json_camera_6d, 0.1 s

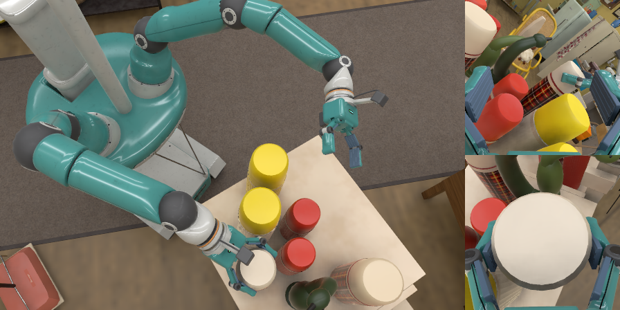R 59 242 745, 68 60 41, -52 80 -30, 76. L 237 12 771, -6 93 -36, -73 -29 -62, 96. Camera 1094, -1 -37 -93
{"right": {"position": [0.059, 0.242, 0.745], "rotation": [0.512, 0.007, -0.859, -0.522, 0.796, -0.305], "gripper": 0.076}, "left": {"position": [0.237, 0.012, 0.771], "rotation": [0.683, -0.227, -0.695, -0.728, -0.289, -0.621], "gripper": 0.096}}

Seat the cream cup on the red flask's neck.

{"right": {"position": [0.059, 0.246, 0.753], "rotation": [0.521, 0.018, -0.854, -0.527, 0.794, -0.305], "gripper": 0.067}, "left": {"position": [0.238, 0.013, 0.771], "rotation": [0.683, -0.226, -0.695, -0.728, -0.289, -0.622], "gripper": 0.096}}
